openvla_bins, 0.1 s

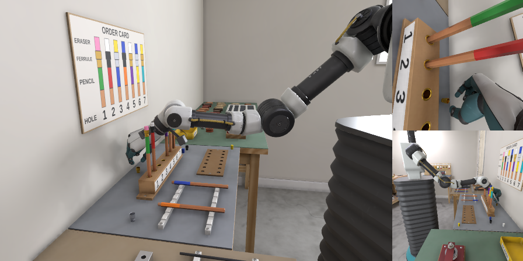R -203 104 879, -29 71 64, -83 16 -54, 12, tips 15 28 124, 15 66 125, 6 44 74, -10 40 66, -22 39 59. Base. Camera 1254, -1 -97 -26

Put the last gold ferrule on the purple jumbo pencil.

128 134 130 128 128 128 30 128 128 128 128 128 128 128 128 128 128 128 128 128 128 128 128 128 128
